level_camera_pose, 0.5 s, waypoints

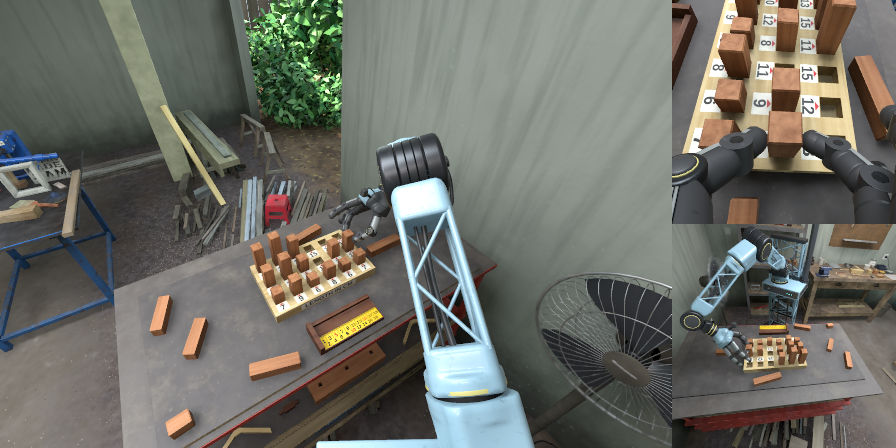R 57 703 774, -61 71 -35, -52 -2 85, 30, tips 0 -27 175, 30 95 176, 0 26 178, -30 95 176. Base. Camera 822, 0 65 76, 100 0 0
R514676443439571465448498585030t500500500i500500500m500500500r500500500 B500500500

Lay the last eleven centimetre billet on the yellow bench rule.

R511656441440572465452503588051t500489500i500525484m500510499r500523486
